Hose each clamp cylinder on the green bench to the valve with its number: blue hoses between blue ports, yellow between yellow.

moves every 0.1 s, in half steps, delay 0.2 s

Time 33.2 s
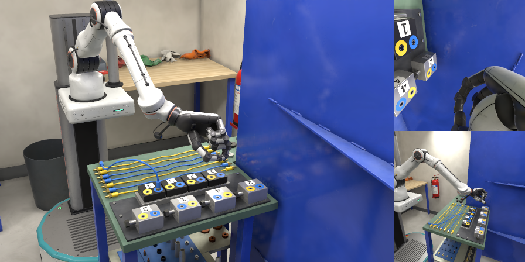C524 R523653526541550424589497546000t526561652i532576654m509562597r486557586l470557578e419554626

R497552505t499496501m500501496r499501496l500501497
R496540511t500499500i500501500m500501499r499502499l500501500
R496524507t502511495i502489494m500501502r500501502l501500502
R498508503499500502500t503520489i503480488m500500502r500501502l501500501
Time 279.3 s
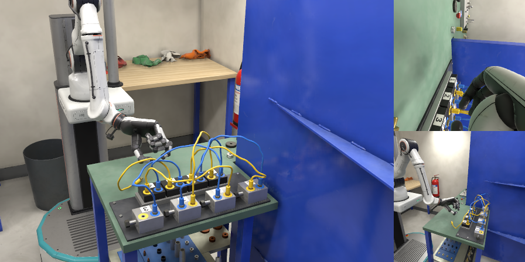C524 R468674567539557428591487539013t525543655i525591656m509561605r486557594l469556584e400540631

R478494490535508490500
R480496491536508493500
R480496491538508494500
R480496491537508496500
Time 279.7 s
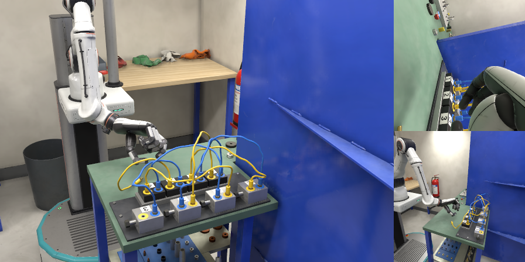C524 R464674566540570442591472530013t525543655i525591656m509561605r486557594l469556584e395540630

R480496491536508497500
R483496490537508500500
R483498490537510500500
R481498489536510502500
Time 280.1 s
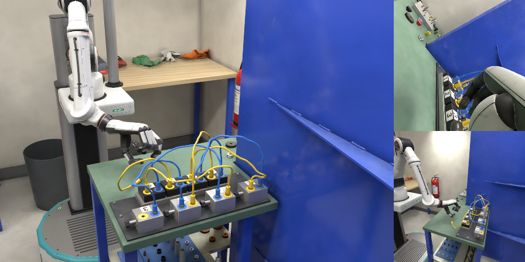C524 R460674565540583461591462515013t525543655i525591656m509561605r486557594l469556584e392540628

R482498492537510503500
R483498490536512505500
R483498490536512506500
R483500490535514508500
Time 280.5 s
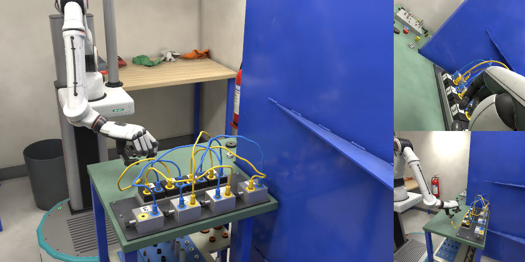C524 R456674564537592485592462495013t525543655i525591656m509561605r486557594l469556584e390541626

R483500493533514507500
R483500493532516509500
R483502490533518511500
R484504491533518511500
